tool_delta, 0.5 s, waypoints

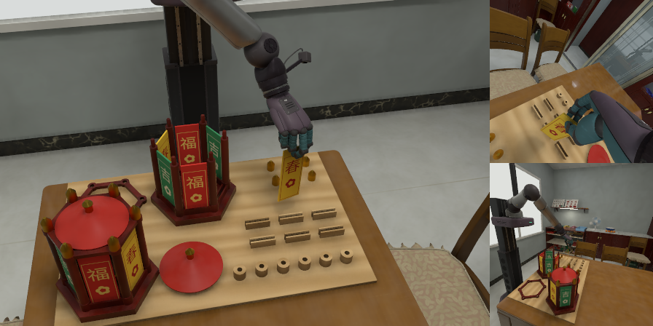R 115 750 915, 1 100 0, 56 -1 -83, 0, tips 17 43 121, 22 58 123, 4 57 121, -10 40 66, -21 39 60. Base. Camera 1756, 0 65 76, 100 0 0

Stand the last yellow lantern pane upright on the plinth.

R398399494500502427500t501509496i500495499m500496498r500500500l500501500
